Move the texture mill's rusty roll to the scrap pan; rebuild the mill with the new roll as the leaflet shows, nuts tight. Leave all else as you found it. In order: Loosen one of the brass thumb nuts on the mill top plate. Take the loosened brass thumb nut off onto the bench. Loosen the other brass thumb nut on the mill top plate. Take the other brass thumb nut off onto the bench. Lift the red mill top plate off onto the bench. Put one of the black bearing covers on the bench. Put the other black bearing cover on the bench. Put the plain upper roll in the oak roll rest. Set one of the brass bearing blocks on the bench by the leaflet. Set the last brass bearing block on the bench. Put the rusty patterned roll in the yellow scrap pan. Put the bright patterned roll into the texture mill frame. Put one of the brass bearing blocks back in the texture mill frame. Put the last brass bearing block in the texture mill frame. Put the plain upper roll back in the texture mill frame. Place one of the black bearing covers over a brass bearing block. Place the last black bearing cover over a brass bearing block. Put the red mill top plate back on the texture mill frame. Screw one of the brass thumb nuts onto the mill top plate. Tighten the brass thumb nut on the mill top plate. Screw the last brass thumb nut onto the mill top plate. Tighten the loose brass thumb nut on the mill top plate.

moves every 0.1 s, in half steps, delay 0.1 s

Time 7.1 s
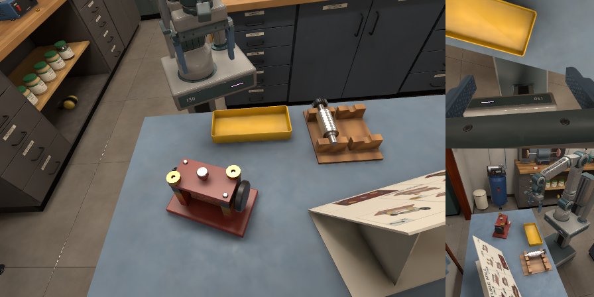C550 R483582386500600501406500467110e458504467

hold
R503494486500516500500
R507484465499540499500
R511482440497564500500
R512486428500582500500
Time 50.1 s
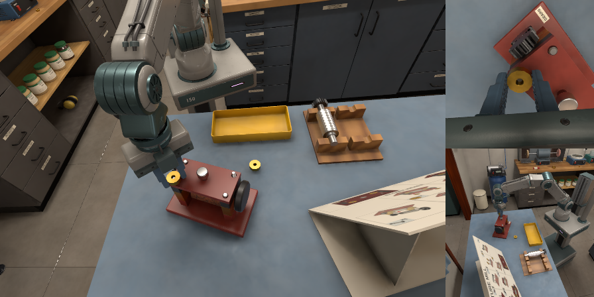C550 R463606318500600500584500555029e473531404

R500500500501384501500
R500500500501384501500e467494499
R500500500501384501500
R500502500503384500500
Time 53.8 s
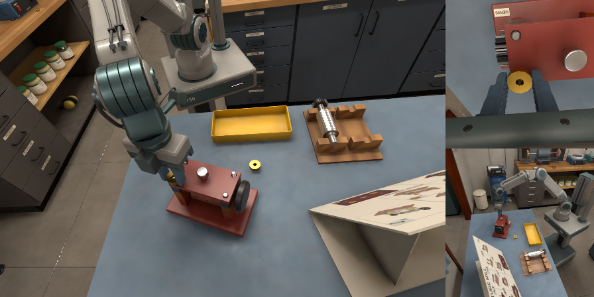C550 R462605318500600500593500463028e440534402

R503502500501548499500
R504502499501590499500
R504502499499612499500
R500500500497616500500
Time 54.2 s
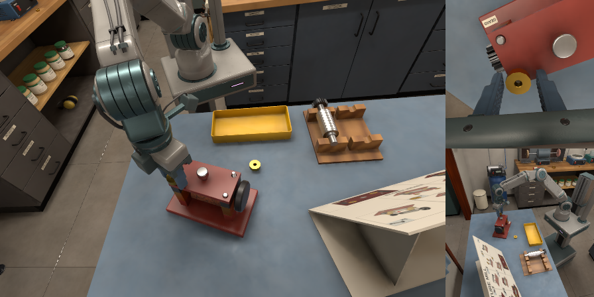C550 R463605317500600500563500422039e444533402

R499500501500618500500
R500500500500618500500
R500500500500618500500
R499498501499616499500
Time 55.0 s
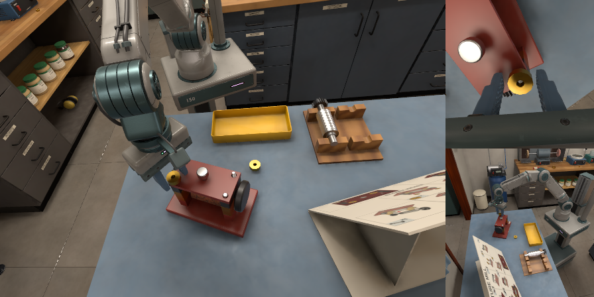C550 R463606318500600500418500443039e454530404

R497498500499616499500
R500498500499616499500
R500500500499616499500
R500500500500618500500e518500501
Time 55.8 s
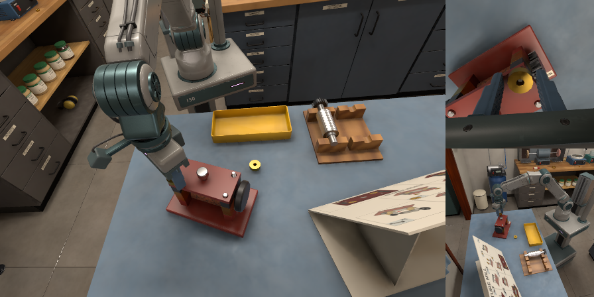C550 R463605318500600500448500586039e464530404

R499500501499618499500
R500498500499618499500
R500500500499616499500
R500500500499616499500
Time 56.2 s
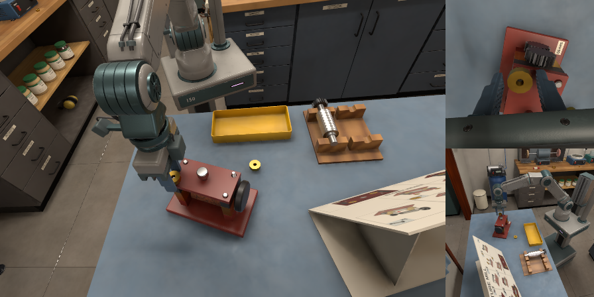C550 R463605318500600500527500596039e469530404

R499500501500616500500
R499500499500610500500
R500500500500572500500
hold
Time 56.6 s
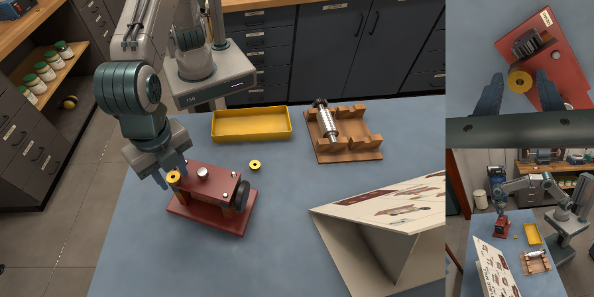C550 R463606318500600500583500555039e473532404

hold
R500498500500500500500
hold
R500500500
R500500500500476500484
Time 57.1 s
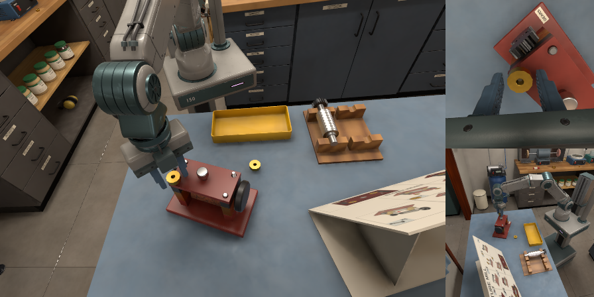C550 R463605318500600500585500553039e473532404

R500500500500432500500
R500500500500396500500
R500500500501384501492
R500500500501384501500
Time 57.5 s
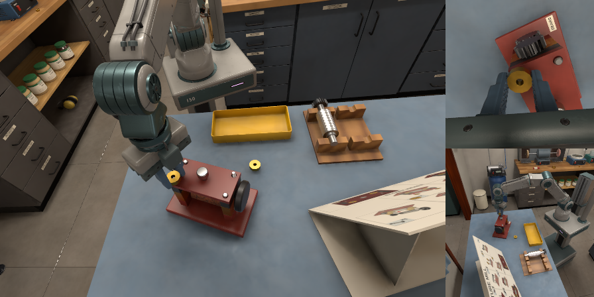C550 R463605318500600500548500588027e470531404

R500500500501384501500
R500500500501382501504
R500500500501382501500
R501500499501382501500
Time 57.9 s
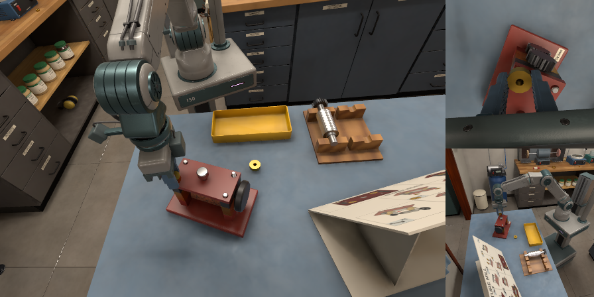C550 R463605318500600500469500595027e465530405

R501500499501382501500
R501502499501384501500
R501502499501384501500
R501502499503382503500e470504496
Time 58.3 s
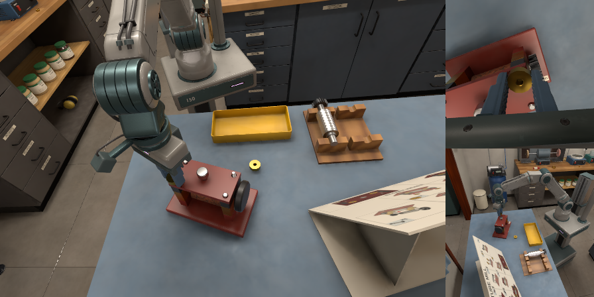C550 R463605318500600499410501543027e460529405

R501502499503382503500
R501502499501382501500
R501502499501384501500
R501502499501384501500
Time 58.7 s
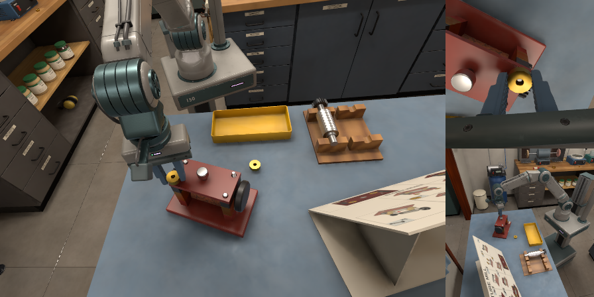C550 R463605318500600500407500462027e454530404

R503502497501382501500
R503502497501382501500
R504502499500382500500
R504502499500382500500
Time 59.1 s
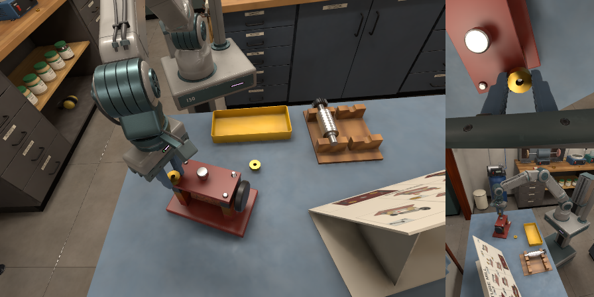C550 R463605318500600500464500407027e449531403

R504502499500382500500
R504502499501384501500
R504502499501384501500
R504504499501382501500
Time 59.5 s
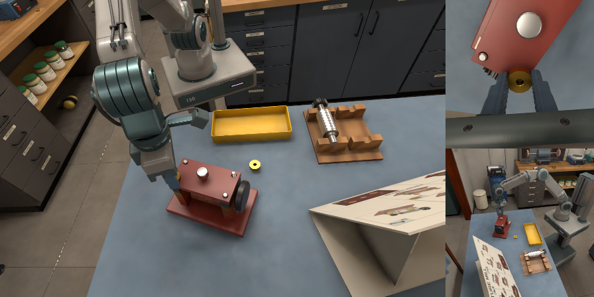C550 R463605318500600500543500410027e445532403

R504504499501382501500
R504504499503406500500
R504504499501450499500
hold
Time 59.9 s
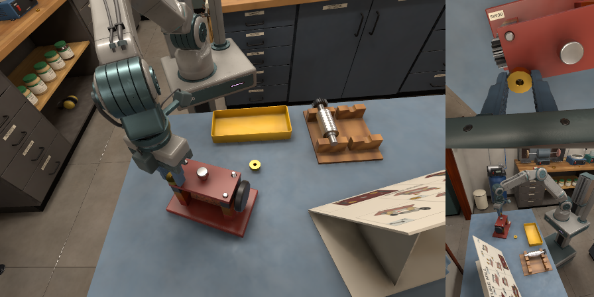C550 R463605318500600500592500460027e441534402

R504504499500500500500
hold
hold
R501500499500500500500
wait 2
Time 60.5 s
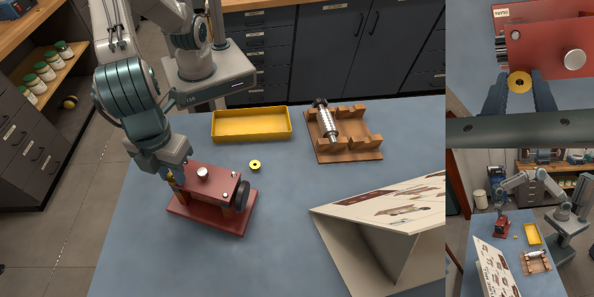C550 R463605318500600500593500463027e441534402

hold
R500500500500500500500
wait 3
R500500500500510500512
R503502500500548500500
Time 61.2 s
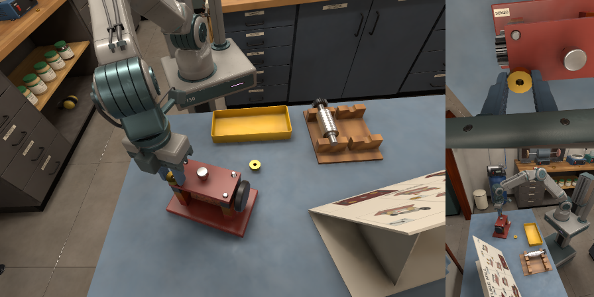C550 R462605318500600500593500463030e441534402

R506502500499590499500
R503502500499612499500
R500500500499616499500
R500500500500618500500
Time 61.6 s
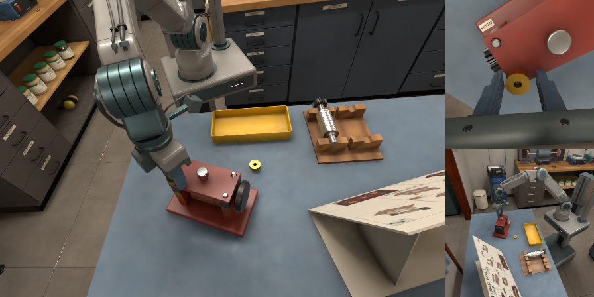C550 R463605318500600500555500416039e446532403

R500500500500618500500
R500498500499616499500
R499498501499616499500
R499498501499618499500
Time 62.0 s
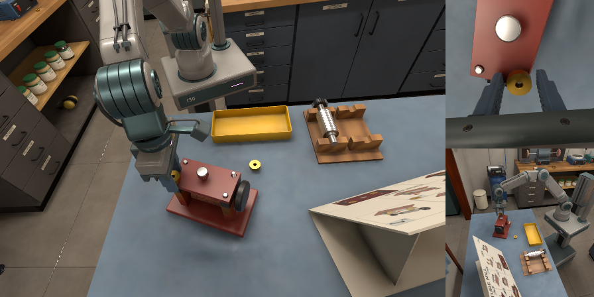C550 R463605318500600500476500403039e451531404

R500500500500618500500
R500500500499616499500
R500500500499616499500
R500498500499616499500
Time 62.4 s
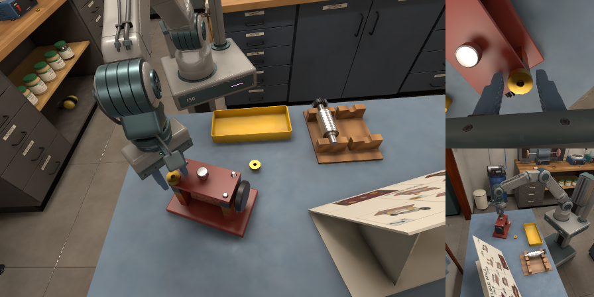C550 R463605318500600500413500451039e456530404

R500498500500618500500
R500500500500618500500
R500500500499616499500
R499500499499616499500
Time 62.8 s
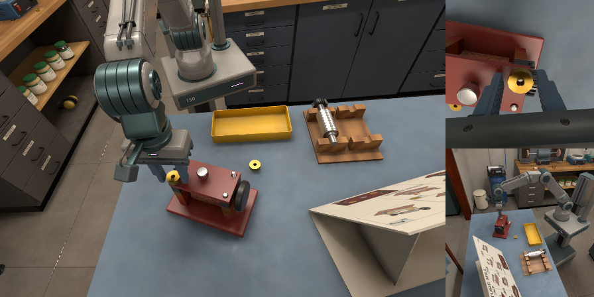C550 R463605318500600500405500531039e461530404

R499498501499616499500
R500500500499618499500e517500500
R500500500499618499500
R499500499499616499500
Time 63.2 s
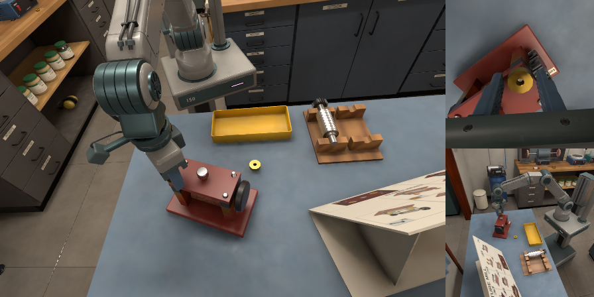C550 R463605318500600500458500591039e465530404

R500500500499616499500
R500498500499616499500
R499500501500618500500
R500500500500618500500
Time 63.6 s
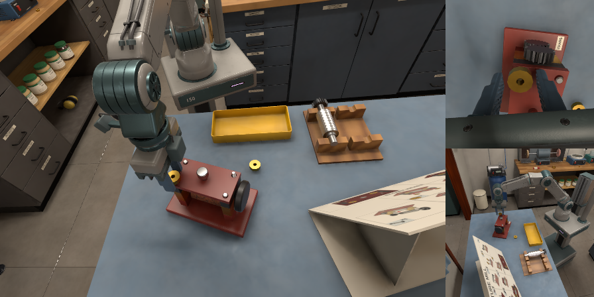C550 R463605318500600500537500593039e470531404

R501500501499610499500
R500498500499570499500
R499500501500528500500
hold
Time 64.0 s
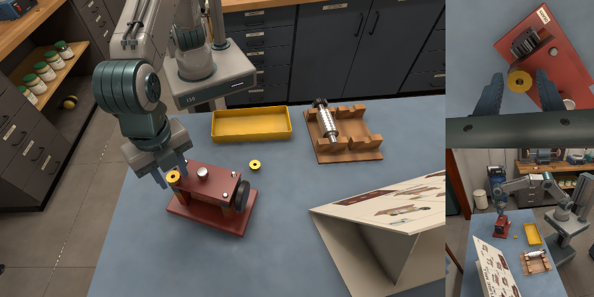C550 R463605318500600500584500554039e474532404

R500500500
hold
R500500500500476500484
R500500500500432500500
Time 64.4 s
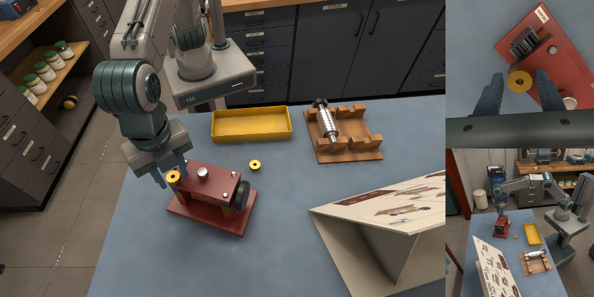C550 R463605318500600500584500554039e473532404

R500500500501398501500
R500500500501384501500
R500500500501384501500
R500500500500384500500
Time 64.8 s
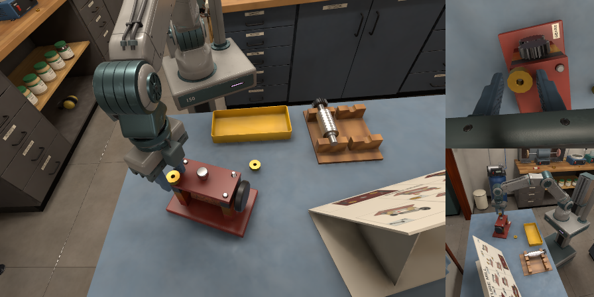C550 R463605318500600500529500596038e469530404

R499500499500384500500
R500500500501382501491
R500500500501382501500
R500500500501382501500
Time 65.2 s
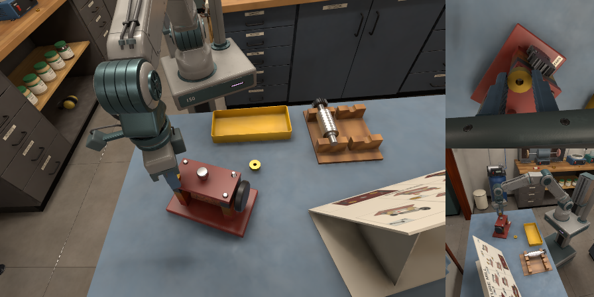C550 R463605318500600499450500587028e464529405

R501500499501384501500
R501500499503384503500
R501500499503382503500
R501500499501382501500
